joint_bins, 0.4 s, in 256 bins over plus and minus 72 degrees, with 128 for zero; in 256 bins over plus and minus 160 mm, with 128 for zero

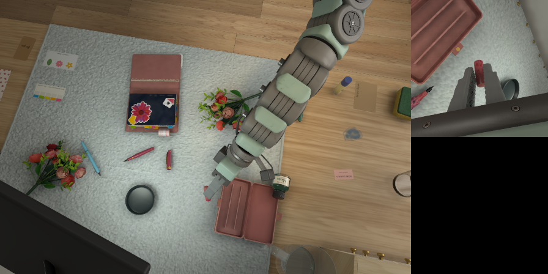R joints 20 -3 -30 24 -65 -14 97, 608 -33 90, 55 -34 -76, 68 -36 65, 15. Torso joints 498. Base. Camera 684 -30 891, -26 -6 -96, -19 98 -1

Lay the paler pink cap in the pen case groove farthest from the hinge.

123 128 128 128 131 128 194 23 129 128 128 128
